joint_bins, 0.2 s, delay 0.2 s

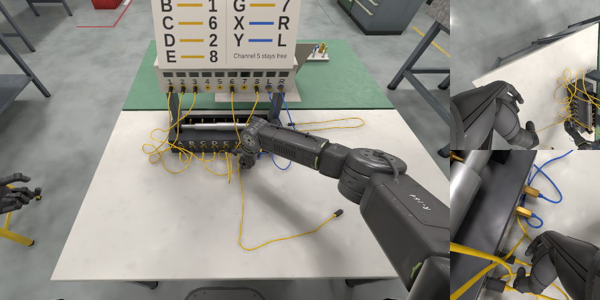R joints 59 18 -86 64 64 -63 160, 583 -45 31, 31 65 -69, -20 -67 -71, 13, tips 14 21 91, 14 58 92, 5 36 59, -9 34 53, -17 33 48. L joints 77 104 -101 97 -41 61 -101, 364 440 236, 36 -92 -16, 0 -17 99, 23, tips 14 -15 91, 14 -64 92, 6 -37 62, -8 -34 55, -18 -33 50. Torso joints 864. Base. Head 0 53. Camera 131 2 676, 60 0 -80, 0 -100 0

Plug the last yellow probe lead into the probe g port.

137 142 137 153 135 118 125 77 127 129 128 128 128 128 128 128 128 128 128 128 128 128 128 128 127 128 127 128 128 128 75 128 128 128 128 128 128 128 128 128 128 128 128 128 128 128 128 128 128 128 128 128
